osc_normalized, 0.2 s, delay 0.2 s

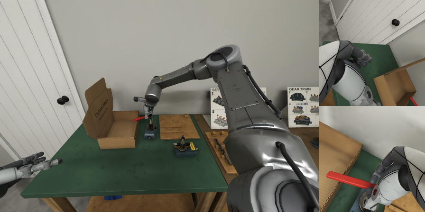R 715 -355 127, 5 18 -98, 84 -54 -6, 0, tips 18 38 122, 19 62 123, 7 47 74, -11 44 65. L 520 90 257, 43 -86 -29, -77 -51 37, 104, tips 9 10 133, 25 -112 135, 6 -113 135, -11 -113 131. Base. Camera 131 -53 572, 72 -50 -49, -57 -82 0

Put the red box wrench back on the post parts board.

[-0.007, -0.058, 0.112, -0.043, -0.038, -0.139, 1.00, 0.000, 0.000, 0.000, 0.000, 0.000, 0.000, 0.000, 0.000, -0.012, 0.000, 0.002, -0.012, 0.000, 0.000, 0.000, 0.000, 0.000, 0.000, -1.00, 0.000, 0.000, 0.000, 0.000, 0.000, 0.000, 0.000, 0.000, 0.000, 0.000, 0.000, 0.000, 0.000, 0.000, 0.000]
